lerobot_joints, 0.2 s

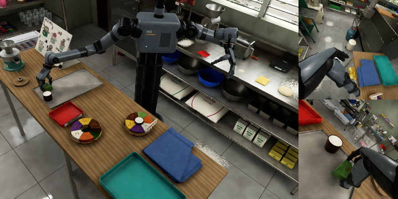R joints -24 35 56 75 52 -57 -23, 158 -796 37, 0 0 -100, 75 -66 0, 41, tips 17 7 124, 27 85 125, 6 44 75, -13 40 66. L joints 3 75 24 133 78 -83 111, 513 305 430, 32 -70 -64, -61 -67 42, 96, tips 17 13 122, 29 -106 124, 6 -107 125, -18 -107 121. Torso joints 801. Base. Camera 1587 -309 1188, -73 15 -67, 12 99 9
{"right_j1.pos": -23.6, "right_j2.pos": 34.6, "right_j3.pos": 56.1, "right_j4.pos": 74.8, "right_j5.pos": 52.2, "right_j6.pos": -57.0, "right_j7.pos": -23.2, "right_grip.pos": 42, "right_thumb_x.pos": 17.3, "right_thumb_y.pos": 7.3, "right_thumb_z.pos": 123.8, "right_index_x.pos": 27.0, "right_index_y.pos": 84.6, "right_index_z.pos": 125.2, "right_middle_x.pos": 5.6, "right_middle_y.pos": 43.9, "right_middle_z.pos": 74.7, "right_ring_x.pos": -13.1, "right_ring_y.pos": 39.8, "right_ring_z.pos": 66.2, "left_j1.pos": 2.7, "left_j2.pos": 74.7, "left_j3.pos": 23.6, "left_j4.pos": 133.1, "left_j5.pos": 78.5, "left_j6.pos": -83.1, "left_j7.pos": 110.7, "left_grip.pos": 100, "left_thumb_x.pos": 16.8, "left_thumb_y.pos": 12.6, "left_thumb_z.pos": 122.0, "left_index_x.pos": 29.1, "left_index_y.pos": -105.9, "left_index_z.pos": 123.5, "left_middle_x.pos": 5.6, "left_middle_y.pos": -106.9, "left_middle_z.pos": 124.6, "left_ring_x.pos": -18.0, "left_ring_y.pos": -107.0, "left_ring_z.pos": 121.0, "t1.pos": 800.9, "forward.pos": 0.0, "left.pos": 0.0, "turn_left.pos": 0.0}

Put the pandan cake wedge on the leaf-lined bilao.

{"right_j1.pos": -23.7, "right_j2.pos": 34.6, "right_j3.pos": 56.1, "right_j4.pos": 74.8, "right_j5.pos": 52.2, "right_j6.pos": -57.0, "right_j7.pos": -23.2, "right_grip.pos": 38, "right_thumb_x.pos": 17.2, "right_thumb_y.pos": 9.4, "right_thumb_z.pos": 123.8, "right_index_x.pos": 26.9, "right_index_y.pos": 79.5, "right_index_z.pos": 125.2, "right_middle_x.pos": 5.6, "right_middle_y.pos": 44.2, "right_middle_z.pos": 74.4, "right_ring_x.pos": -13.3, "right_ring_y.pos": 40.0, "right_ring_z.pos": 65.5, "left_j1.pos": 2.7, "left_j2.pos": 74.7, "left_j3.pos": 23.6, "left_j4.pos": 133.1, "left_j5.pos": 78.5, "left_j6.pos": -83.1, "left_j7.pos": 110.7, "left_grip.pos": 100, "left_thumb_x.pos": 16.8, "left_thumb_y.pos": 12.6, "left_thumb_z.pos": 122.0, "left_index_x.pos": 29.1, "left_index_y.pos": -105.9, "left_index_z.pos": 123.5, "left_middle_x.pos": 5.6, "left_middle_y.pos": -106.9, "left_middle_z.pos": 124.6, "left_ring_x.pos": -18.0, "left_ring_y.pos": -107.0, "left_ring_z.pos": 121.0, "t1.pos": 800.9, "forward.pos": 0.0, "left.pos": 0.0, "turn_left.pos": 0.0}
